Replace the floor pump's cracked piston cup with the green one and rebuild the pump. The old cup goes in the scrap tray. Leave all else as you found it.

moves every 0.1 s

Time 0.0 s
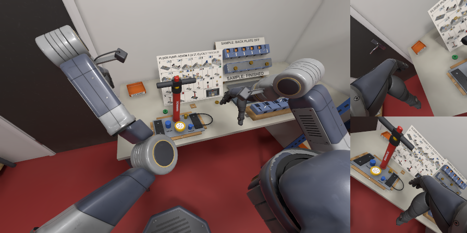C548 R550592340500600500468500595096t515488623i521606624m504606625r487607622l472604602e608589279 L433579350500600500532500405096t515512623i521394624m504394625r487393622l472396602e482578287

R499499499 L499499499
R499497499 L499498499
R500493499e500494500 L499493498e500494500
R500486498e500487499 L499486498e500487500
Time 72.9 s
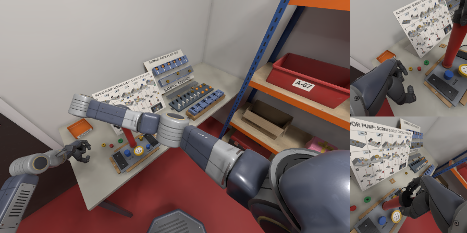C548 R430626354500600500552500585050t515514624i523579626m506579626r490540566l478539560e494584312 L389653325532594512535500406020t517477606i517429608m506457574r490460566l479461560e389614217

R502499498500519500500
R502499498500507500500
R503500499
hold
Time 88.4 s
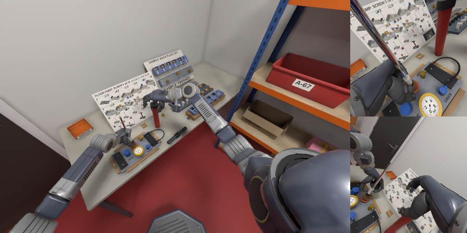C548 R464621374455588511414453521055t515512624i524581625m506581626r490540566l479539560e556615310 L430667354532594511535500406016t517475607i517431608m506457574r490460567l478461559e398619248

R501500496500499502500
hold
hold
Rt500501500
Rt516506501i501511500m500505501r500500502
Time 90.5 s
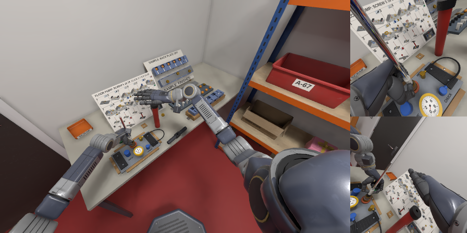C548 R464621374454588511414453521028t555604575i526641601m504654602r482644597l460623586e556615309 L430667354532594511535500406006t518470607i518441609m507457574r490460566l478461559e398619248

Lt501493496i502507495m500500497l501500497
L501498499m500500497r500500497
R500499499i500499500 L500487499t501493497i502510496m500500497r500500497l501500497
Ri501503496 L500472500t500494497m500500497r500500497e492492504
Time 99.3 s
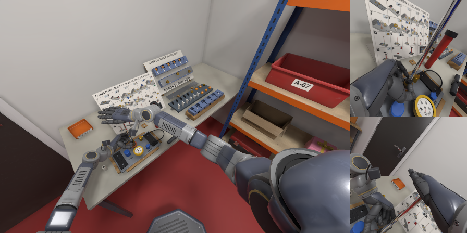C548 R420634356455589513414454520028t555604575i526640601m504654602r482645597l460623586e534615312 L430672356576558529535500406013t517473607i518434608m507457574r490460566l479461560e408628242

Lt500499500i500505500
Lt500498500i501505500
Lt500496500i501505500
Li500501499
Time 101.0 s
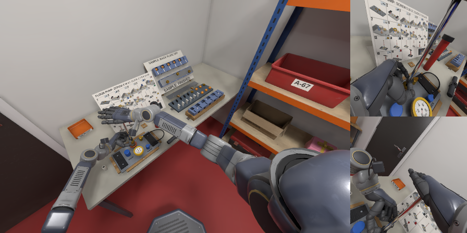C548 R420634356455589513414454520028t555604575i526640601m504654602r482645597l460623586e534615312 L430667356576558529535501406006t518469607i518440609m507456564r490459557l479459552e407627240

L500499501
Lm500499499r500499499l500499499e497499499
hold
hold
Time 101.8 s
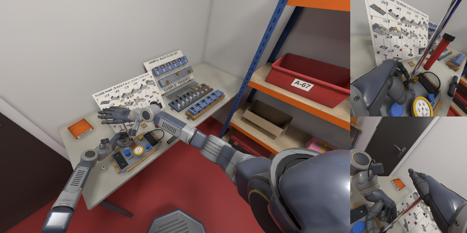C548 R420634356455588513414453520028t555604575i526640601m504654602r482645597l460623586e534615312 L430669356576558529535501406007t518469607i518439609m507455563r490458556l478458551e407627241

L500510501
L500506501
hold
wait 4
L500502501
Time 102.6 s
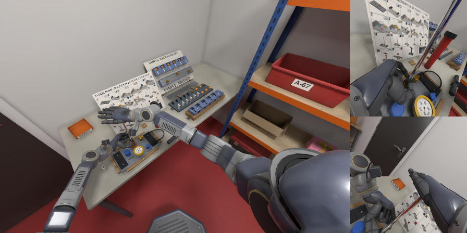C548 R420634356455589513414453520028t555604575i526640601m504654602r482645597l460623586e534615312 L430670356576558529535500406007t518469607i518440609m507455563r490458556l478458551e407627241

hold
hold
hold
Lt500487494i502513493
Lt500501500i500501500
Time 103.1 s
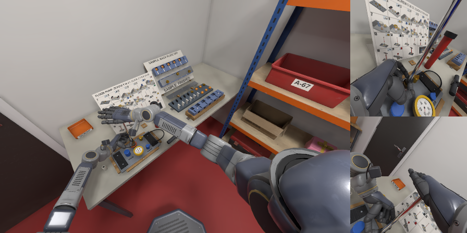C548 R420634356455588513414453520028t555604575i526640601m504654602r482645597l460623586e534615312 L430671356576558529535500406007t518469607i518440609m507455563r490458556l478458551e408627241

Lt500502500i500499500
Lt500503501i500497500
Lt500504501i500496500
Lt499508499i499491499m500501503r500501502l500501501
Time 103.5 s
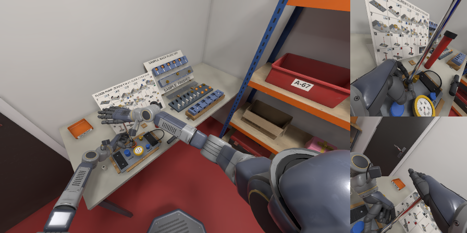C548 R420634356455588513414453520028t555604575i526640601m504654602r482645597l460623586e534615312 L430671356576558529535500406013t518473608i518436609m507455563r490458556l478458551e408627241

Lt499506499i499492499m500502506r500503503l501503503
Lt499503499m500502507r500501506l500501504
Lt499500499m500501507l500501503
Lm500500505r500500503l500499504
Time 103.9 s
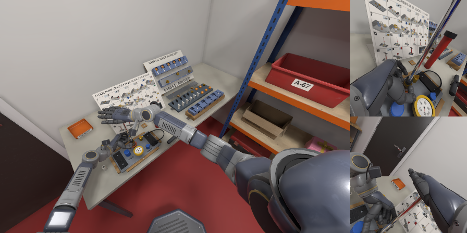C548 R420634356455589513414454520028t555604575i526640601m504654602r482645597l460623586e534615312 L430671356576558529535500406020t517478607i517429608m507457570r490460561l478460555e408627241

Lr500500502l501501504
Lr500500502l501501504
Lm500500501r500500502
Lr500500502
L500501501499499501500r500500502
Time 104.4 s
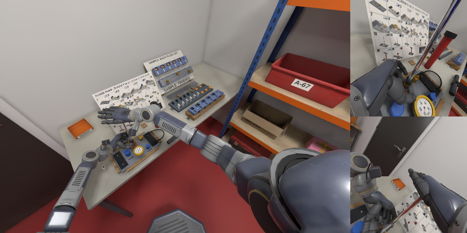C548 R420634356455589513414453520028t555604575i526640601m504654602r482645597l460623586e534615312 L430671356576558529535500406020t517477606i517429608m507457574r490460565l479461559e408627241

L500500501498499505500
L500500501496500510500
L500500502494500513500
L500500502494500515500e483488505
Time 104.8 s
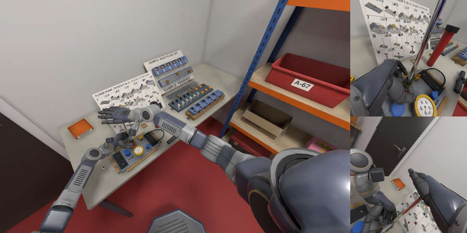C548 R420634356455589513414453520028t555604575i526640601m504654602r482645597l460623586e534615312 L430671356568569526536500407020t517477606i517429608m507457574r490460566l479461559e404625241

L501500501494501516500
L501500501494500516500
L502500502494500516500
L501500502494500515500
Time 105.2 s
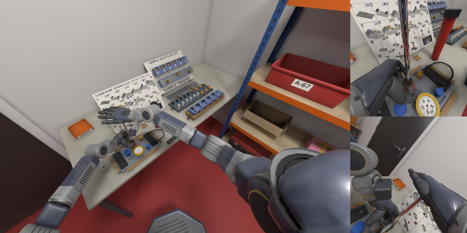C548 R420634356455588513414453520028t555604575i526640601m504654602r482645597l460623586e534615312 L430671356552583520535500406020t517477606i517429608m507457574r490460566l479461559e400622245

L500500502495500514500
L500501502496500512500
L500501502497500508500
L500501501498500505500
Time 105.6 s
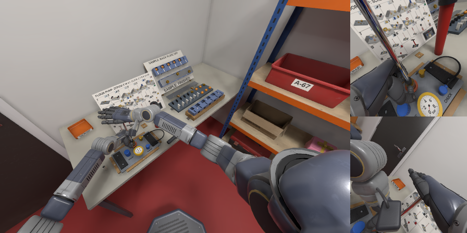C548 R420634356455589513414454520028t555604575i526640601m504654602r482645597l460623586e534615312 L429671356534593513535500406020t517477606i517429608m507457574r490460566l479461559e401621249

hold
hold
Lt500496500i500505500
Lt501495500
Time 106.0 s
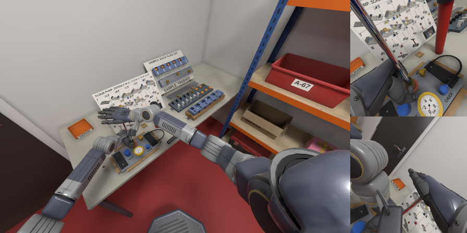C548 R420634356455589513414454520028t555604575i526640601m504654602r482645597l460623586e534615312 L429671356532594513535501406019t517477606i517430608m507457574r490460566l479461559e401621249

Li501505500
Li501505500
Li501505500
Lt500498500i500505500
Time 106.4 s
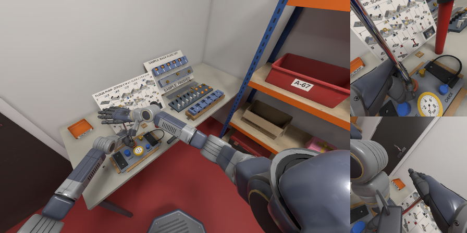C548 R420634356455589513414454520028t555604575i526640601m504654602r482645597l460623586e534615312 L429671356532594513535500406011t518472606i518437608m507457574r490460566l479461559e401621249

Lt500497500i500505500
Lt500496500i500505500
Lt500500499i500502499
Lt500496498i501505497m500500498r500500498l500500499
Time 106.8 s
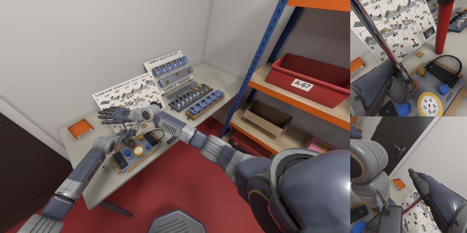C548 R420634356455589513414454520028t555604575i526640601m504654602r482645597l460623586e534615312 L429671356532594513535501406008t517471607i518440609m507457574r490460566l479461559e401621249

Lt501492496i502508495m500500497r500500497l500500497
Lt501491496i502509495m500500497l501500497
R500523496 Lt501491496i502511495m500500497r500500497
R500518496 Lm500500497r500500497l501499497
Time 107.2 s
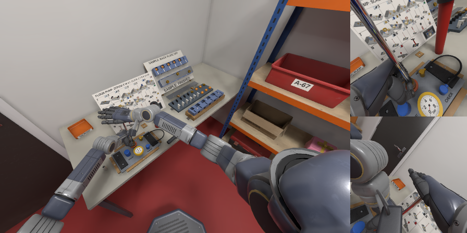C548 R420634356455589513414454521028t555604575i526640601m504654602r482645597l460623586e534615312 L429671356532594513535500406006t518469606i518439608m507457571r490460563l479461557e401621249

R500513496 Li502511494m500500497
R500507497 Lm500500497r500500497
R500501497 Lm500500497r500499497l500500498
R500494498
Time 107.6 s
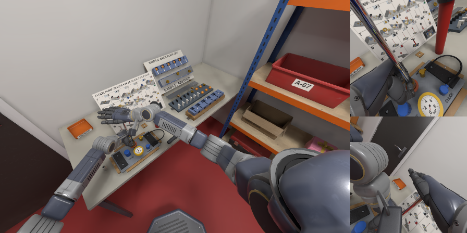C548 R421633355456589511413454521028t555604575i526640601m504654602r482645597l460623586e534615311 L430671355532594512535500406006t518469607i519440608m507457567r490460559l479460554e401621248

R501485499 Lm500500497r500499498l500500498
R505470500
R511461502500501500500e506488512 L501498498
R522464507498504496500e510485514 L501487498m500499499r499499499l500499499e495495503
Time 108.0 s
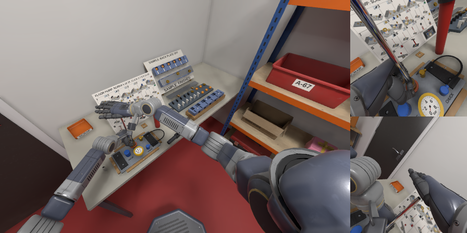C548 R423622355455589511414454521028t555604575i526640601m504654602r482645597l460623586e536612314 L430671355532594512535500406006t518469607i519439608m507457564r490459557l479460552e402621247

R532472511496507491500e512484514 L501473499e491492505
R540476514495509489500 L500460500e489489507
R543477515495510488500 L501451499m500499499r500499499l500499499e488487510
R544476516495509489500 L501446499e487483512
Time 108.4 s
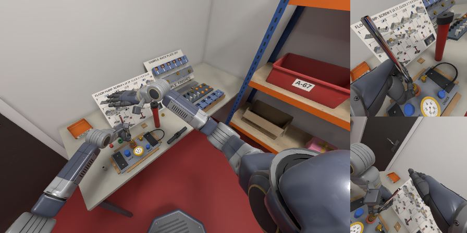C548 R440611361470595510412469535028t555604575i526641601m504654602r482645597l460623586e542605319 L430655355532594513535500406007t518469607i519439608m507455563r490458557l478459551e397617249

R544476516495509489500 L501446499e487481515
R544476517495509488500 L501446500e487479517
R543477516494509488500 L501446499499500500500e488477519
R541478515495508490500 L501446499e489475519
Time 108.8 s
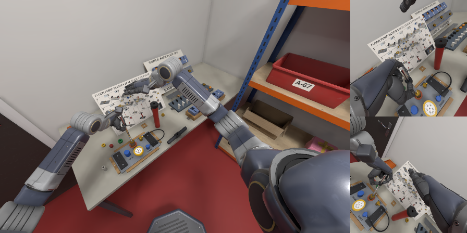C548 R460601368488599505414487549028t555604575i526641601m504654602r482645597l460623586e548595325 L430631355532594512536500407007t518469607i519439608m507455563r490458556l478458551e391608255

R536481513496507491500 L501446499e490474519
R528485510497506492500 L498446498e490473517
R519489506498504495500 L492451496500500500500e490474512
R509494503499502497500 L477471490500499500500e488487495
